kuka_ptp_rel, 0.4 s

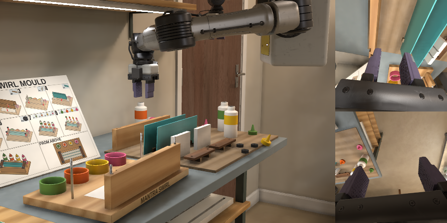R joints 32 131 -38 130 118 -70 40, 250 -500 396, 0 0 -100, -49 -87 0, 94. L joints 82 28 -93 99 82 -85 -44, 509 84 197, -1 1 -100, -90 44 1, 37. Torso joints 619. Base. Camera 305 1608 388, 8 -98 -16, -100 -8 0

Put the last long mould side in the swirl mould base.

R: PTP_REL {A1 0.00, A2 -0.01, A3 -0.03, A4 0.08, A5 -0.02, A6 0.05, A7 0.06}
L: PTP_REL {A1 -1.64, A2 -10.97, A3 0.20, A4 -9.54, A5 -1.18, A6 -0.04, A7 0.71}
